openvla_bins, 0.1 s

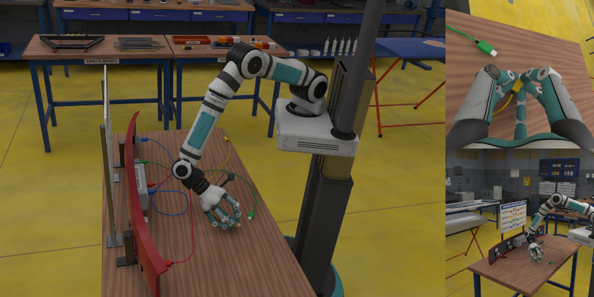R 39 247 1331, 68 72 12, -52 59 -61, 19, tips 0 -18 143, 14 -5 141, 9 12 141, -8 18 143, -17 -10 143. Base. Camera 910, 7 -87 -50

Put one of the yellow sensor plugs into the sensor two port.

128 123 125 128 128 128 24 128 128 128 128 128 128 128 128 128 128 128 128 128 128 128 128 128 128
